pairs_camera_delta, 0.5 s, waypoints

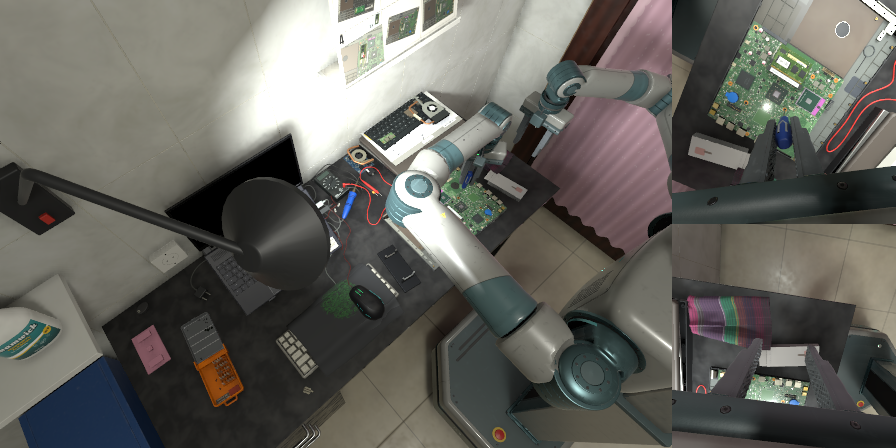R 595 -245 1211, 5 47 88, 64 66 -39, 60. L 403 -136 1196, 4 47 88, -98 -16 14, 19. Base. Camera 1131, -5 -47 -88

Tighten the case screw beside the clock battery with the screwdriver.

R: position x=+0 y=+0 z=+0 | L: position x=+10 y=-2 z=-14 rotation rx=-2.5 ry=-21.0 rz=-39.4 grip=-19 | base forward=+0 left=+0 turn_left=+0.0
